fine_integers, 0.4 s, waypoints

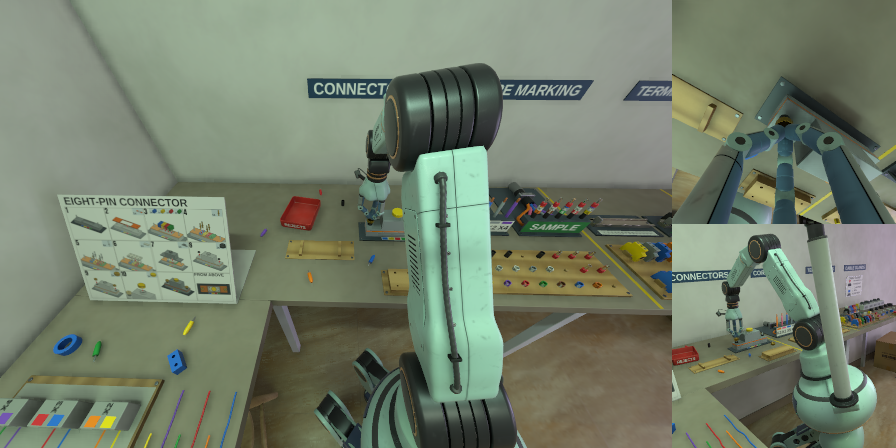R 357 -330 86, -1 0 -100, -67 -75 0, 0, tips 0 -7 146, 8 5 147, -6 5 147. Base. Head -45 45. Camera 39 153 609, 50 -50 -71, -70 -71 0
35684,-32960,8643,29334,-11212,-142,0,0,-657,14649,751,459,14656,-551,496,14693,0,0,0,-7789,7879

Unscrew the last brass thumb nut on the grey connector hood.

35681,-33001,8681,21522,-22830,-67,0,0,-287,14454,322,296,14434,-61,156,14386,-11,4,0,-7783,7880
